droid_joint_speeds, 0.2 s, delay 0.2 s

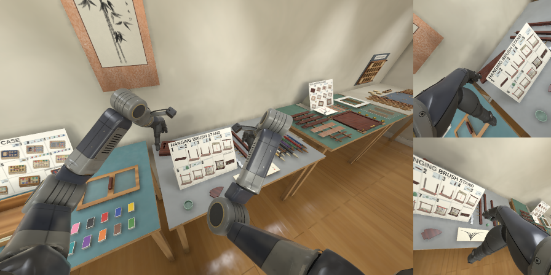R joints -33 60 45 94 -33 -99 -26, 571 -181 366, 0 0 -100, 100 0 0, 96, tips 15 -12 123, 21 106 124, 4 106 125, -13 107 122, -28 104 102. L joints 35 75 -52 90 47 -97 35, 580 193 417, 0 0 -100, -100 0 0, 96, tips 15 12 123, 21 -106 124, 4 -106 125, -13 -107 122, -28 -104 102. Torso joints 650. Base. Head 0 38. Camera 119 2 784, 79 0 -62, 0 -100 0

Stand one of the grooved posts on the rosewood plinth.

[-0.01, 0.00, 0.00, 0.02, 0.00, -0.01, 0.00, 0.00, 0.000, 0.000, 0.000, 0.000, 0.000, 0.000, 0.000, 0.000, 0.000, 0.000, 0.000, 0.000, 0.000, 0.000, 0.000, 0.01, 0.00, 0.00, 0.02, 0.00, -0.01, 0.00, 0.00, 0.000, 0.000, 0.000, 0.000, 0.000, 0.000, 0.000, 0.000, 0.000, 0.000, 0.000, 0.000, 0.000, 0.000, 0.000, 0.000, 0.147, -0.206, 0.14, 0.00, 0.00]
